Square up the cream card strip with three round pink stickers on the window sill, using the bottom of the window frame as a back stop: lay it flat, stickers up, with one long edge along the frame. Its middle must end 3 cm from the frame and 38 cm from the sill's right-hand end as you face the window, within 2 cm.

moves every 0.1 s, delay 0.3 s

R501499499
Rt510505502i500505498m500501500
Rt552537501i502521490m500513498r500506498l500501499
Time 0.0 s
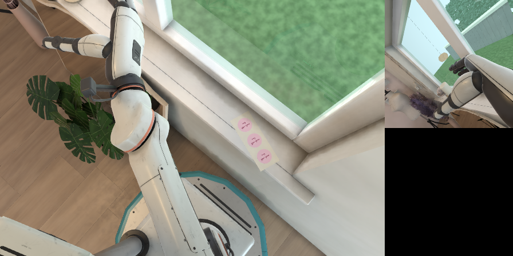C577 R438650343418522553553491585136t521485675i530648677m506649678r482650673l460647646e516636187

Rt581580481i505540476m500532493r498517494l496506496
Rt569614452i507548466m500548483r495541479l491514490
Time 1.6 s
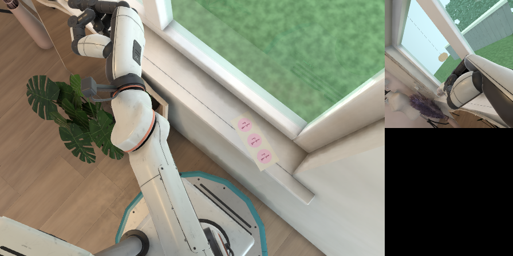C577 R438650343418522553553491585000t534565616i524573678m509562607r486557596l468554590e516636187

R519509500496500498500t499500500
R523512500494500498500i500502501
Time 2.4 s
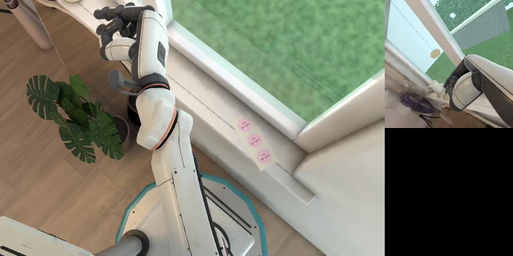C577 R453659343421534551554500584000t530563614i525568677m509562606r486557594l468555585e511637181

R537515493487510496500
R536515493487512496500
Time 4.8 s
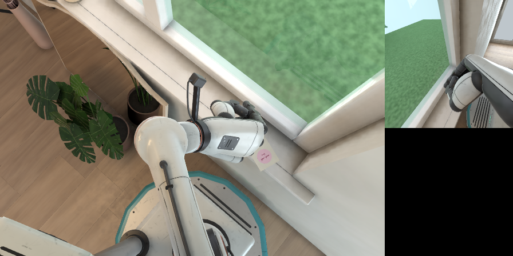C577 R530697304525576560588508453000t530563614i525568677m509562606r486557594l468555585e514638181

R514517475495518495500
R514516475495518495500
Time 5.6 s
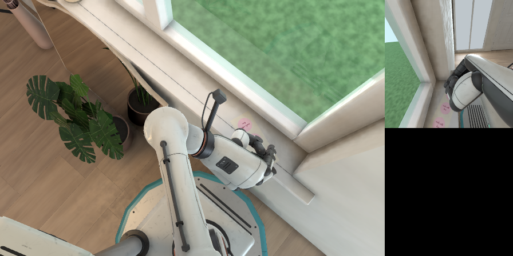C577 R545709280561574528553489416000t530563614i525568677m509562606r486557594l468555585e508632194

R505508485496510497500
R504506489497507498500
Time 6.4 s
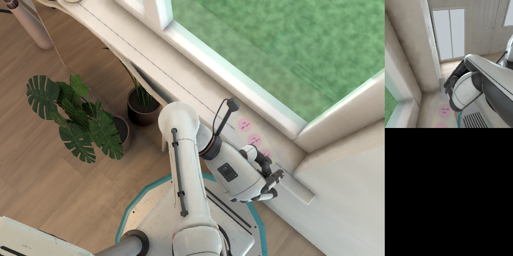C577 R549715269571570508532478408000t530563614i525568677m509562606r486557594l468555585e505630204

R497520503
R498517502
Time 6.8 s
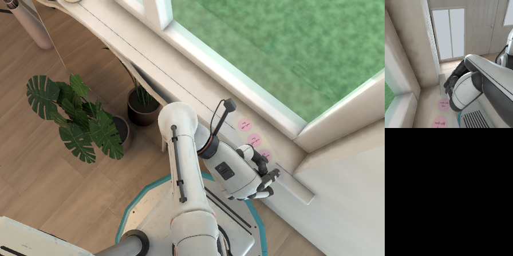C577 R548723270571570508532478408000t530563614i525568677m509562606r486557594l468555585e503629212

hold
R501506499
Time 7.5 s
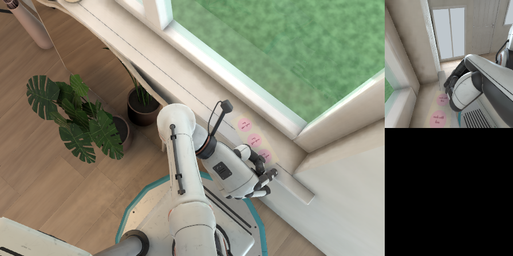C577 R547724271571570508532478408000t530563614i525570678m509562606r486557594l468555585e503629214

R493502515498493501500i500493498
R492502519498491500500i500497499
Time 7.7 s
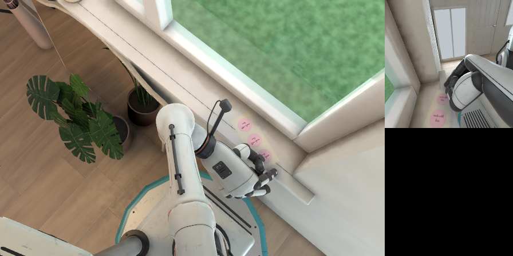C577 R546724272571569510535477409000t530563614i524573678m509562606r486557594l468555585e503629214

R490502521498489500500i500497499
R488502523498488500500i500493498
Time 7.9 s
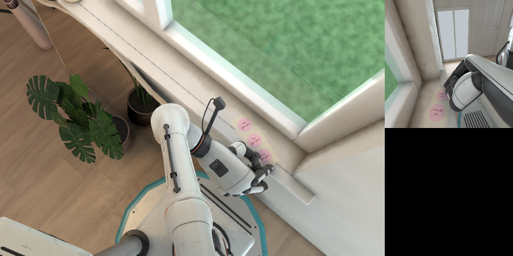C577 R543724277571569513541475412000t530563614i524570678m509562606r486557594l468555585e503629216

R487502524498488500500
R487502524497487500500i501492497
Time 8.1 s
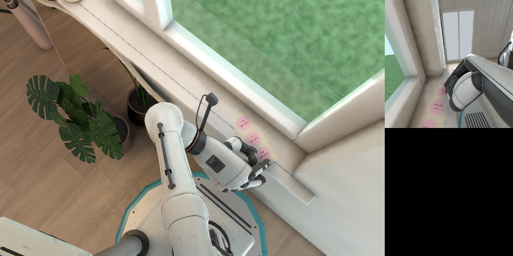C577 R541724280571569516546473415000t530563614i524573678m509562606r486557594l468555585e502629218

R487502523497487500500i500494498
R487502523497487500500i500496499
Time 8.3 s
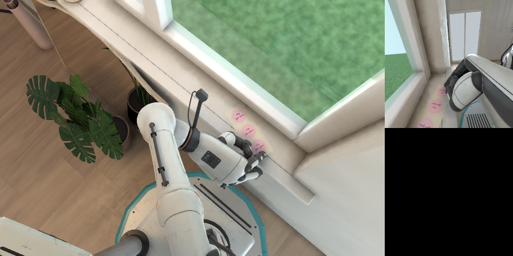C577 R538724285570569521553471420000t530563614i524569677m509562606r486557594l468555585e501629221

R487502523498487500500i500497499
R487502525498487499500
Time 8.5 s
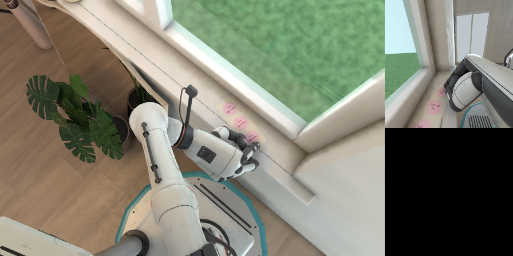C577 R535725291568569525559468426000t530562614i525567676m509562606r486557594l468555585e500629223

R488502524497488499500
R490501523497488500500
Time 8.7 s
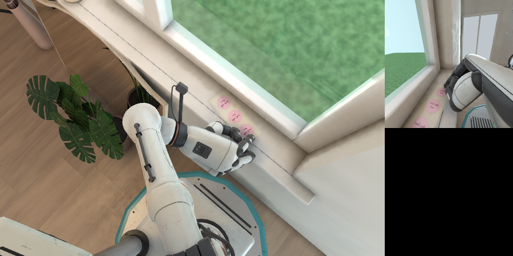C577 R532725296566569530566466432000t530563614i524568677m509562606r486557594l468555585e500629224

R492501521498489500500
R494501518498491500500
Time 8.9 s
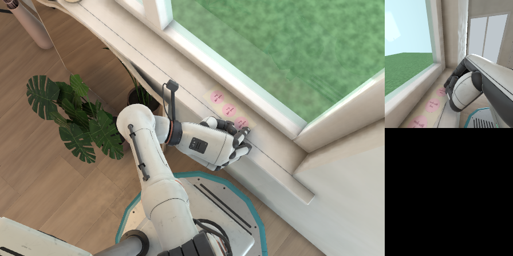C577 R529725301565568534571464439000t530563614i524568677m509562606r486557594l468555585e498629226

R495501516498492500500
R497501512499494500500
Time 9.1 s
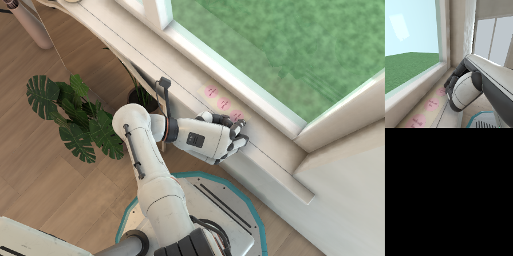C577 R527725306562569537575462445000t530563614i524568677m509562606r486557594l468555585e498629227

R499501509500495500500
R500501505
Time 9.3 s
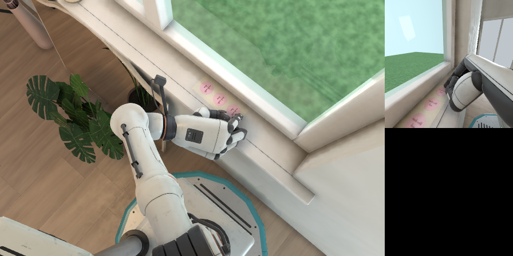C577 R525725309560569539577461450000t530563614i524568677m509562606r486557594l468555585e497629227

hold
hold
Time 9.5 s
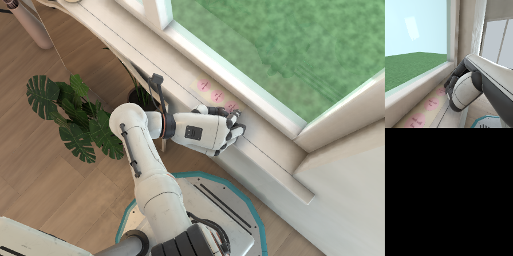C577 R525725311559569541579460453000t530563614i524568677m509562606r486557594l468555585e497629228

hold
R501497500
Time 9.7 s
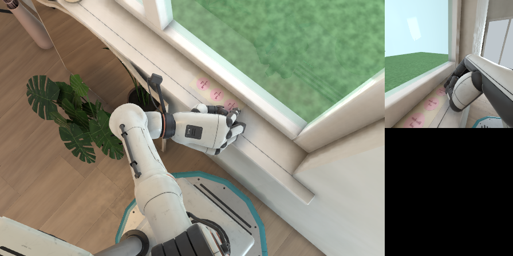C577 R525725311559569542579461453000t530563614i524568677m509562606r486557594l468555585e497629228

R501492499
R501486496i499500500
R502482493i499502501
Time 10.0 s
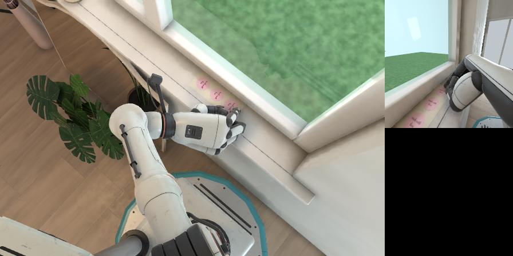C577 R525724312559569542579461454000t530563614i525565676m509562606r486557594l468555585e497629227

R502479488i499503501
R501475484
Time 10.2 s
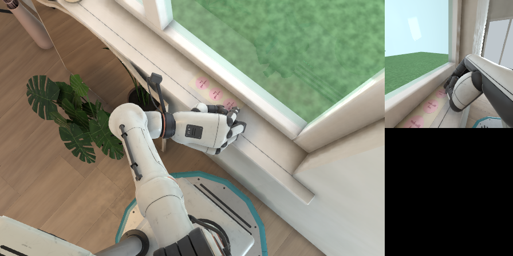C577 R525721311559569542580461454000t530563614i525565676m509562606r486557594l468555585e499629225

R499473480
R497472476
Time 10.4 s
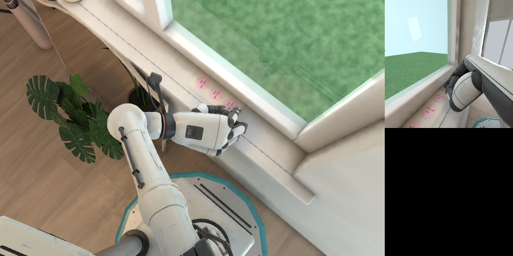C577 R525717309558570542580461454000t530563614i525566676m509562606r486557594l468555585e502629220

R497476476
R496479478
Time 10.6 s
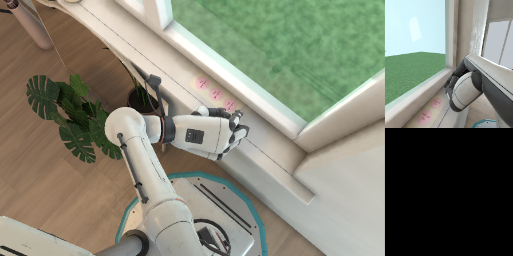C577 R525711304558570542580461454000t530563614i524568677m509562606r486557594l468555585e506629213

R497485483
R498489487
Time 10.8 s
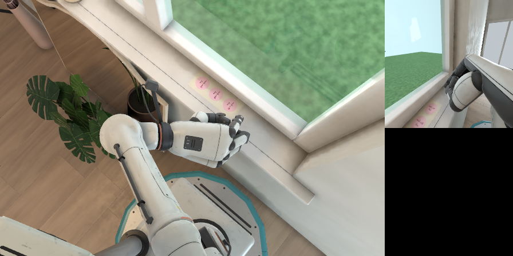C577 R524705299558570542580462454000t530563614i524568677m509562606r486557594l468555585e510630206

R499494493
hold
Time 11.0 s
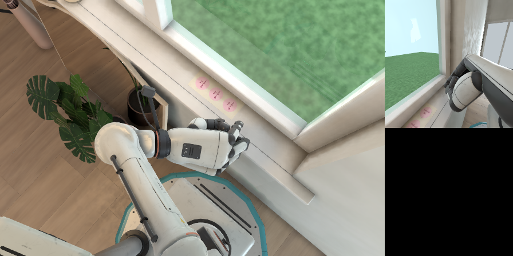C577 R523702295558570543580462454000t530563614i524568677m509562606r486557594l468555585e514631203

hold
hold
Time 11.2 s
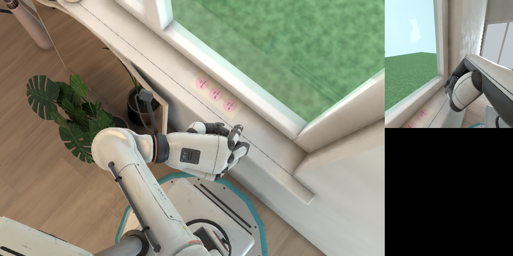C577 R523700293558570542580461454000t530563614i524568677m509562606r486557594l468555585e515631201

Ri500501500
Rt499500511i499512504m500500506r500500501
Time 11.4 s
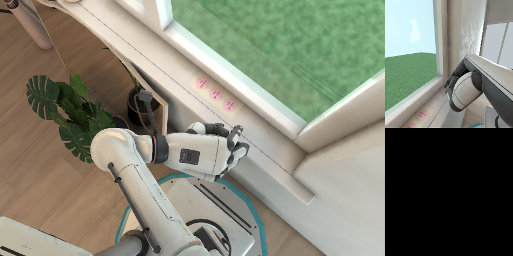C577 R523700293558569542580461454000t530563614i524568677m509562606r486557594l468555585e515631202

Rt497491538i496538506m499503528r500497518l501498507
Rt494459559i502564504m497532558r498515555l501501537
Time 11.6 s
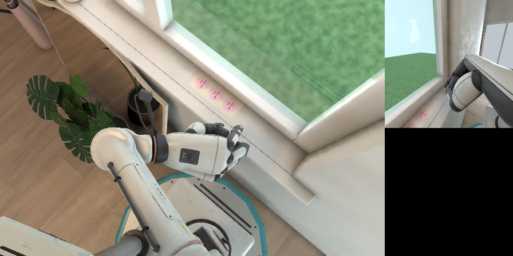C577 R523700293559569542580461454000t530563614i524568677m509562606r486557594l468555585e515631202

Rt493426547i506568498m497576562r497555574l496535565
Rt495434521i505546494m496571539r497589555l490584553
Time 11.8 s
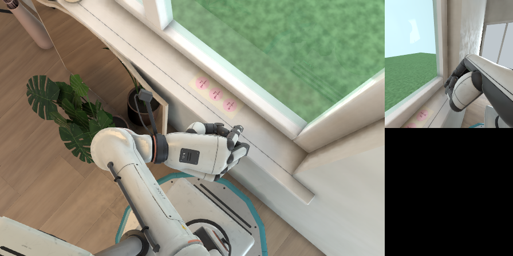C577 R523700293559569542580461454000t529562630i523579680m509561616r486555599l469554587e515631202

Rt498465501i504523495m500545511r499575521l492582522
Rt499489497m501522500l497553494
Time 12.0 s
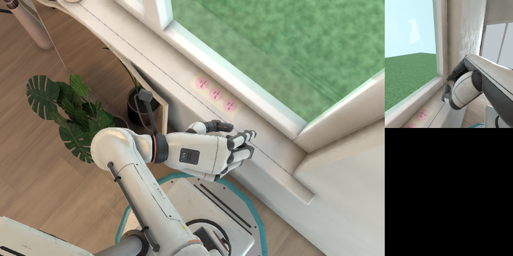C577 R523700293559569542580461454067t524523676i526626682m506595667r484573652l468558628e514631202

Rr500513498l500519492
Rl501508496
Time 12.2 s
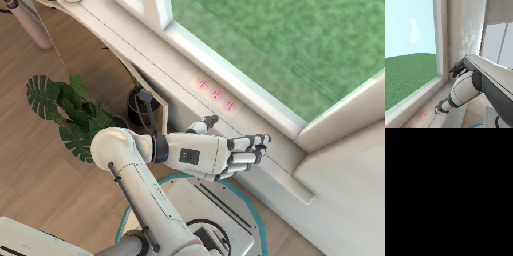C577 R523700293559569542580461454131t522488676i528645678m504637679r482637675l460627654e515631202

Rr500502499
hold
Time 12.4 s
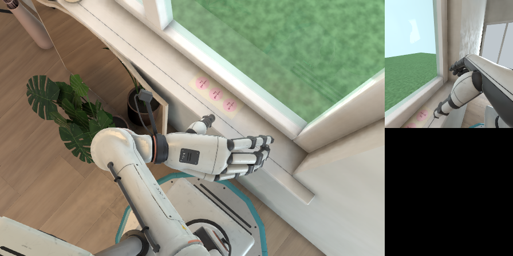C577 R523700293559569542580461454136t521486676i529648677m506648678r483648673l460644648e515631202

hold
hold
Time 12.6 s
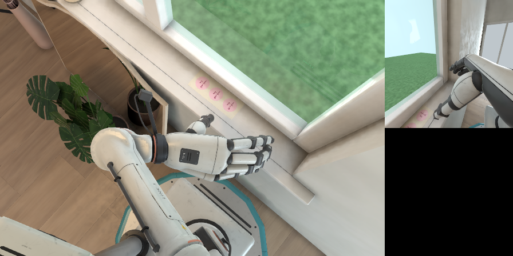C577 R523700293559569542580461454136t521485675i530649677m506649678r482650673l461646647e514631202

hold
hold
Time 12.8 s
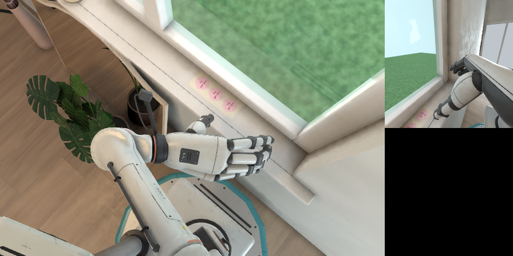C577 R523700293559569542580461454136t521485675i530649677m506649678r482650673l461647646e514631202

hold
hold
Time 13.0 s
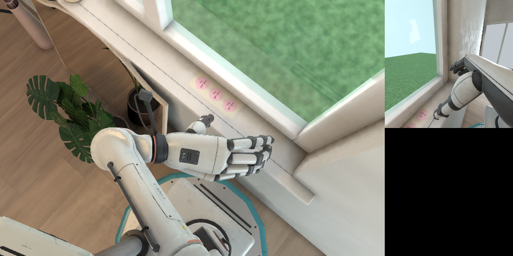C577 R523700293559569542580461454136t521485675i530649677m506649678r482650673l460647646e514631202

hold
hold
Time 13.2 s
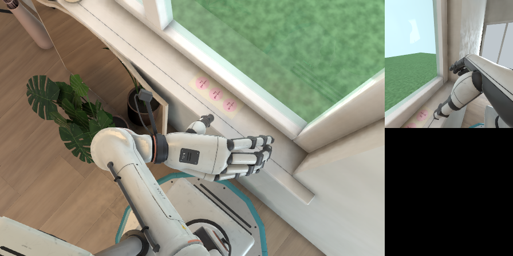C577 R523700293559569542580461454136t521485675i530649677m506649678r482650673l460647646e514631202

hold
hold
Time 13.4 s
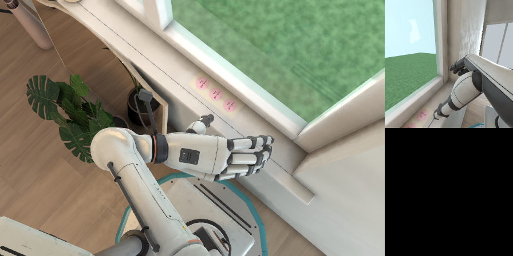C577 R523700293559569542580461454136t521485675i530649677m506649678r482650673l460647646e514631202

done
